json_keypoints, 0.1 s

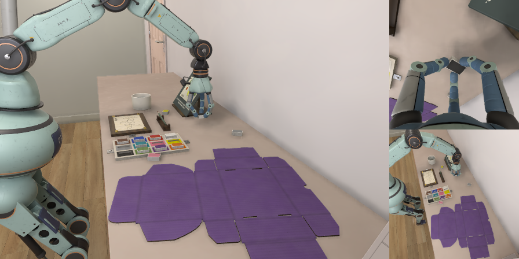R 607 -16 49, 1 0 -100, 100 8 1, 27, tips 0 -20 146, 18 10 146, -20 12 146. Base. Camera 237 -1127 418, 28 89 -35, 96 -30 0
{"arm": {"points": [605.6, -16.3, 168.8, 583.1, -18.0, 48.6, 630.1, -14.3, 49.0], "thumb": [0.0, -20.2, 146.1], "index": [18.4, 10.4, 146.3], "middle": [-20.4, 11.6, 146.5]}, "base": [0.0, 0.0, 0.000]}

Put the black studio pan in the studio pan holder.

{"arm": {"points": [560.5, -44.5, 177.6, 545.4, -45.5, 57.5, 577.5, -43.2, 57.8], "thumb": [0.0, -16.4, 144.6], "index": [13.6, 8.0, 144.3], "middle": [-16.0, 9.5, 145.1]}, "base": [0.0, -0.2, 0.000]}
